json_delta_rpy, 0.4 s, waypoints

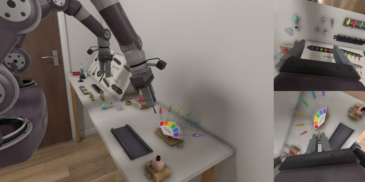R 506 -135 1000, 32 -18 -93, -76 -63 -14, 17. L 472 307 1016, 0 0 -100, 0 100 0, 94. Base. Camera 178 -574 1231, 48 81 -33, 86 -50 4

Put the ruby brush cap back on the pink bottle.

{"right": {"position": {"x": -72.9, "y": -143.2, "z": -9.8}, "rotation": {"roll": 8.1, "pitch": 13.2, "yaw": -11.6}, "grip": 0.13}, "left": {"position": {"x": -0.1, "y": -0.4, "z": 0.3}, "rotation": {"roll": 0.1, "pitch": -0.1, "yaw": 0.0}}}
